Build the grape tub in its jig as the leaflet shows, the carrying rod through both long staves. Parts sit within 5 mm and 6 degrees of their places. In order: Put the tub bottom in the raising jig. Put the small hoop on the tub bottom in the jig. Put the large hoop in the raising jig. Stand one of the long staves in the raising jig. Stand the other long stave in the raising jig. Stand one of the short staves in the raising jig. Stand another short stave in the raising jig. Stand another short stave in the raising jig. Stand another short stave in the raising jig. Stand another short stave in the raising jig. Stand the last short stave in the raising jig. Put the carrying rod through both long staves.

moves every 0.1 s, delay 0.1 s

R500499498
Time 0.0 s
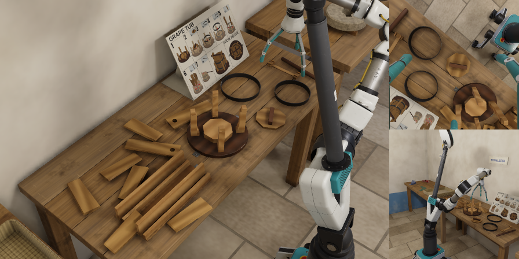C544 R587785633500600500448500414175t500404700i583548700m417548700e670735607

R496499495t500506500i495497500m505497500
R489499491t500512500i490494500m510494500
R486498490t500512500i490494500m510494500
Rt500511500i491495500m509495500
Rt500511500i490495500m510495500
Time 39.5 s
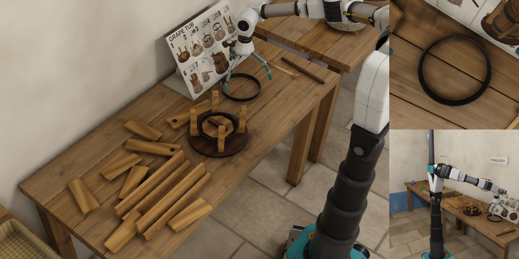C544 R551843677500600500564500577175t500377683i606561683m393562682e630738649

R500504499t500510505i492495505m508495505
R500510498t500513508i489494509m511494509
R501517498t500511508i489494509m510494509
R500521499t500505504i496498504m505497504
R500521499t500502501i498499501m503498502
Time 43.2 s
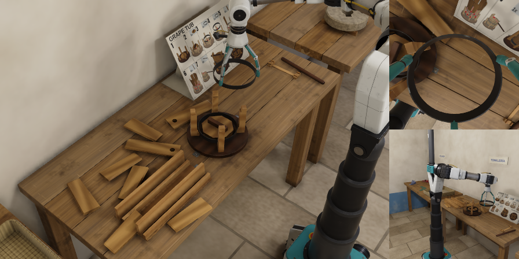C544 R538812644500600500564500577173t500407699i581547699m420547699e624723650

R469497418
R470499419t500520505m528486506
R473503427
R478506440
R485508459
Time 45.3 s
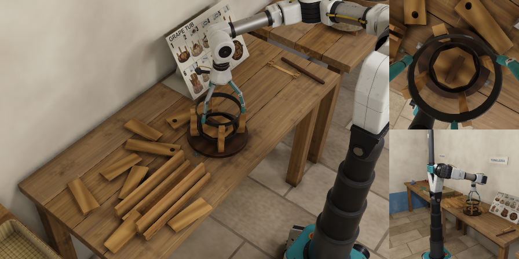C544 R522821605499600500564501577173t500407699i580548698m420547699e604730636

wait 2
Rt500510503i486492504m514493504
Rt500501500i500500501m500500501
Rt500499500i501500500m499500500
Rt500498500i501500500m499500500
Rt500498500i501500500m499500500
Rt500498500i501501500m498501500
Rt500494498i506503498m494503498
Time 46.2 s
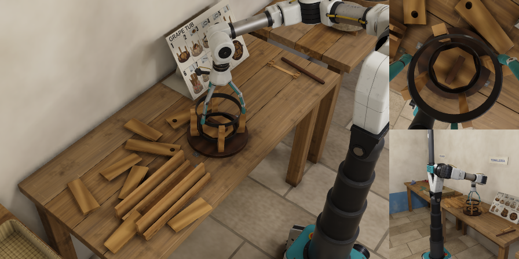C544 R522822604499600500564501577175t500403699i584549698m416549699e604730636

Ri505502498m495502498
Ri503501499
hold
R501497499
R501492499m501500500
R500480499
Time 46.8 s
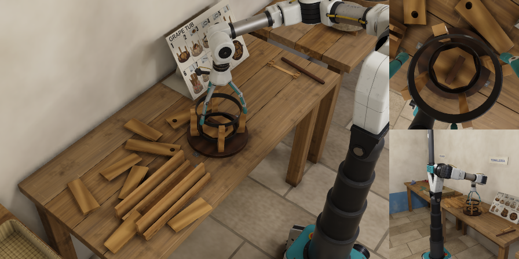C544 R522821605499600500564501577175t500398697i588551696m412551697e604730636

R500464498i500499500
R500448498
R500437498
R501439498
R500450498
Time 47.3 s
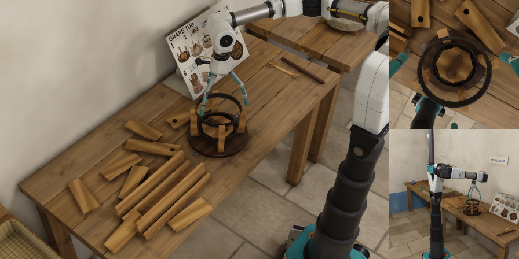C544 R522802605499600500564501576175t500398697i588550697m413551697e605720639

R501466498
hold
hold
hold
hold
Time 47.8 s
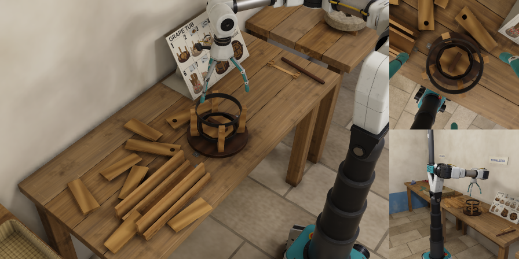C544 R522794604499600500564501577175t500398697i588550697m413551697e605716639

hold
B501502500
B504509500
R499499498 B508520500
B512531500
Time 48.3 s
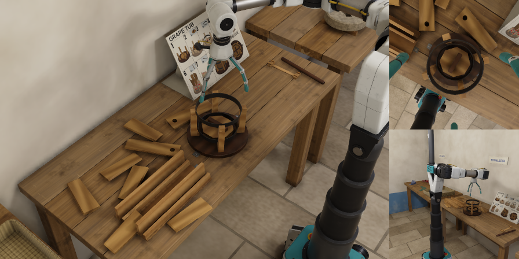C544 R520793604499600499564501576175t500398697i588551697m413551697e601716637

B516541500
B519549500
B522555500
B524558501
B524560501
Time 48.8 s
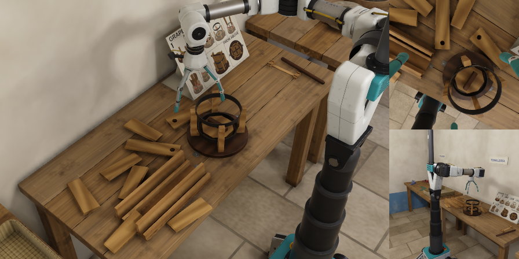C544 R493793588499600500564500577175t500398697i588551697m413551697e574716622

B524561501
B524560500
B523556500
B521551500
B518544501
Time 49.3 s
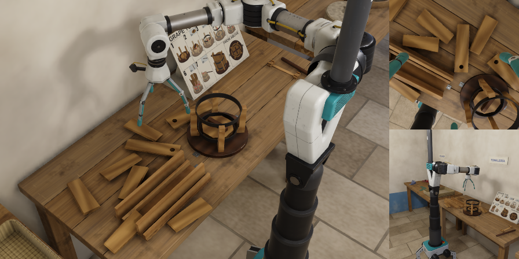C544 R461794571500600500564500577175t500398697i588550697m413551697e546716608

B514536501
B510526500
B506516500
hold
hold
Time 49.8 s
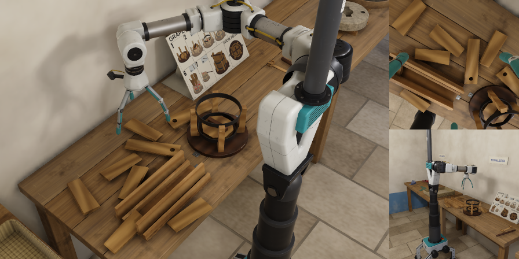C544 R451794566500600500564500577175t500398697i588550697m413551697e535716602

hold
hold
hold
hold
hold
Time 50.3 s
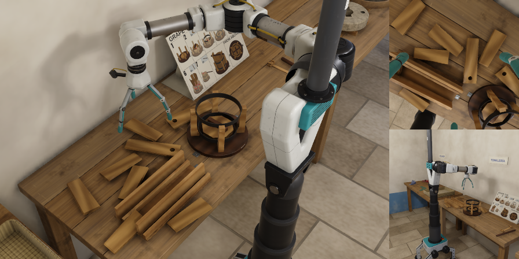C544 R452794567499600500564501577175t500398697i588550697m413551697e535716602

hold
hold
hold
R501503500500506500500t500502501i499500500
R503508501500514500500t500508503i494497503m505497503
R505518504500528500500t500513503i490495503m509494503
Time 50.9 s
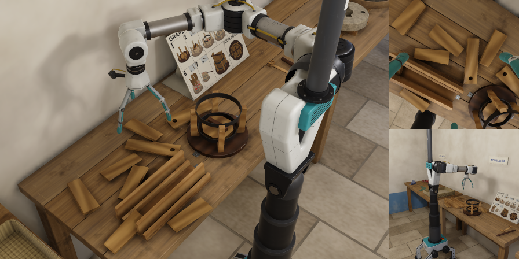C544 R452795567499600500568501573175t500402698i586550697m414550697e535717602

R508526506500541500500t500511501i491495502m509495502
R510534509500552500500t500510500i492495501m509495501
R511539510500559500500t500511500i491494500m510495500
R511541510500563500500t500512500i490494500m510494500
R511542510500564500500t500511500i490495500m509495500
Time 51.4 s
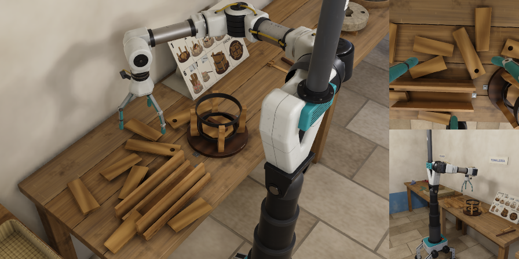C544 R456808571499600500599501512144t500423700i569540700m431540700e538724603

R512541510500564500500t500511500i490495500m509494500
R512541510500564500500t500511500i490494500m510494500
R512541511500565500500t500510500i490494500m509495500
R511542511500565500500t500504500i496498500m504498500
R511542511500565500500t500502500i496498500m504498500
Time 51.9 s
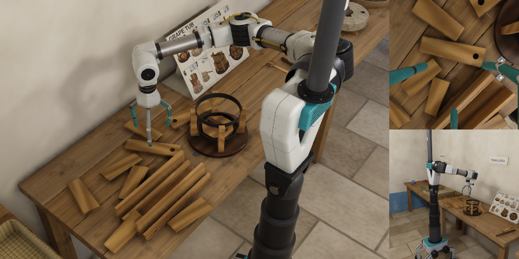C544 R460824575500600500577500436113t500438700i555532700m444532700e543735604

R511541510500564500500t500503500i496498500m503498500
R511539510500562500500t500509500i489493500m511494500
R510536509500557500500t500501500i499499500m501499500
R509529507500545500500t500497500i503502500
R506520505501532500500i505503500
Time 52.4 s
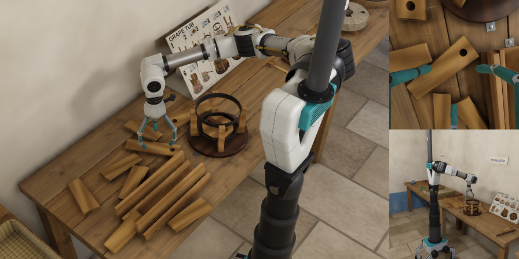C544 R465841580500600500495500400104t500442700i550529700m449529700e548744602

R503511502501519500500
hold
hold
hold
hold
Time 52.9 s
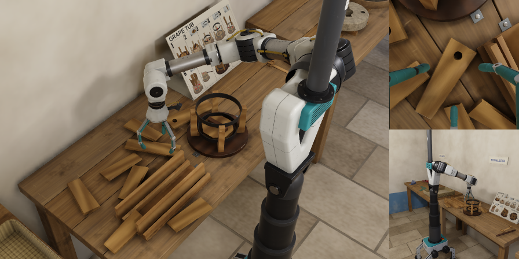C544 R465844581500600500479500402107t500440700i552530700m448530700e548746602

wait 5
R500504498
R500511499
R500520499
R500525499
R500525498
R500522498
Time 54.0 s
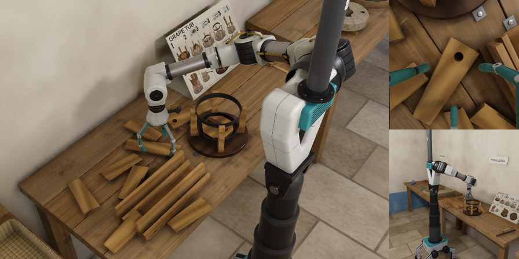C544 R465852581500600500479500402107t500440700i552530700m448530700e547750599

R500515499
R500510499
R500505498
hold
hold
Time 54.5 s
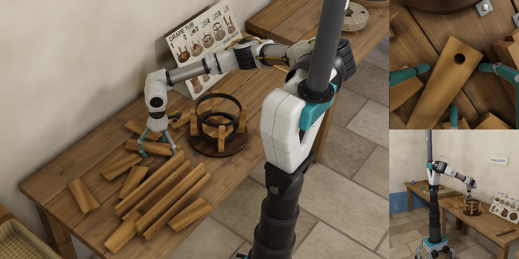C544 R465856581500600500479500402107t500440700i552530700m448529700e547752598

Rt500502500i498499500m502499500
Rt500508500i493496500m507496500
Rt500511500i489495500m511495500
Rt500512500i489494500m511495500
Rt500498500i489494500m511494500
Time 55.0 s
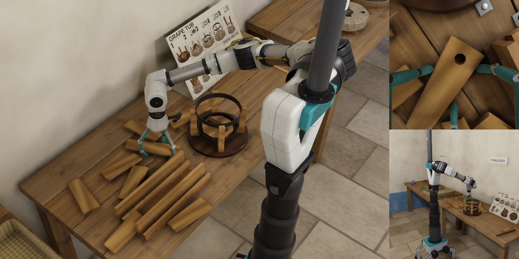C544 R465856581500600500479500402089t500450700i545527699m457525699e547752598

Ri490494500m510494500
Ri490493500m510494500
Ri490494500m510494500
R501501500i490494500m509495500
Ri496497500m504497500
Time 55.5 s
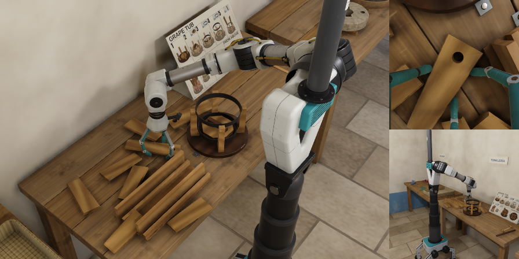C544 R465856580500600500479500402073t500445700i532519699m469518699e547752597

Ri496497500m504497500
Rt500500499i496497500
hold
Rt500501500i500499500m500499500
Rt500508500i493495498m508495498
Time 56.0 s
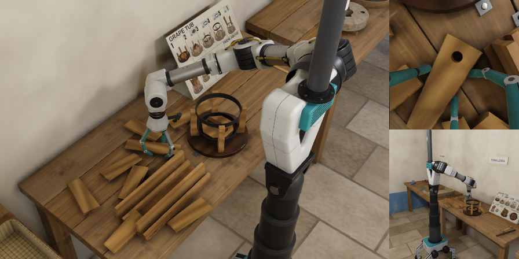C544 R465856580500600500479500402071t500444699i530518699m470518699e547752598

Rt500514499i484491496m516490496
Rt500519498i479488494m521487494
Rt500516499i486491496
Rt500518498i486491497m514491497
Rt500514499
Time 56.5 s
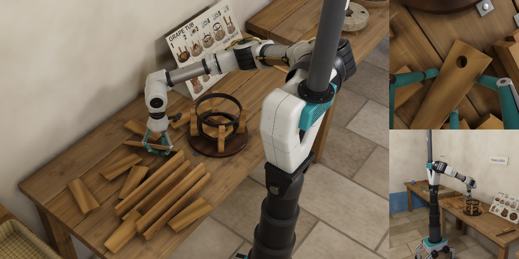C544 R465857581500600501479501402017t500468697i506504693m495502693e547752597

Rt500511499i493495499m507496499
Rt500512499i489493498m511495498
Rt500511498i488493497m512494497
Rt500510498i486493496m514494496
Rt500507499i487495496m513495496
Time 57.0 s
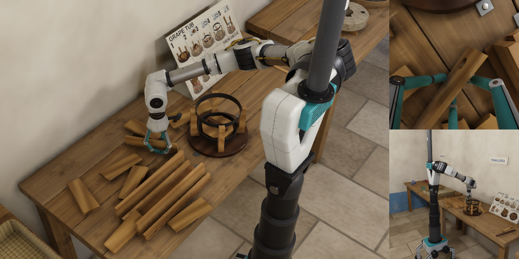C544 R465857581500600500479500402007t500479696i504500695m496499695e547752597

Rt500503500i491498498m509498498
Rt500500501i494499500m506500500
Rt500499501i496500500m505501500
R500497499i498500499m503500499
R501495498t500501499i500500499m500500499
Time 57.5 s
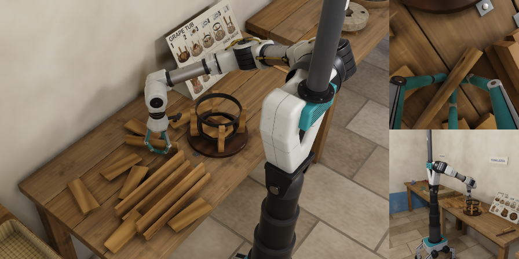C544 R465857581500600500479500402008t500478698i505501698m496500698e547752598

R502490498t500500499i500500499
R503484498t500499499i501500499m499500499
R503482498t500498499i501500499m499501499
R503483499t500498500i502501500m498501500
R503488498t500492501i511507501m489507501
